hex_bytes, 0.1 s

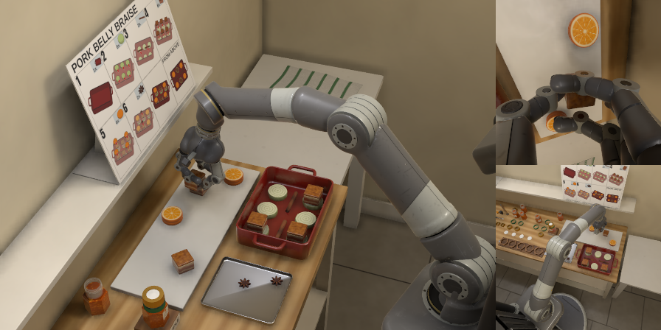R -154 1260 1442, -22 97 12, -83 -25 50, 40, tips 0 -30 176, 30 -21 141, 0 33 182, -30 -21 141. Base. Camera 1376, -1 65 76, 100 1 0

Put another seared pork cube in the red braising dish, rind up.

7627737CD8037A6946D51800800800800800800800800800800800800800800800
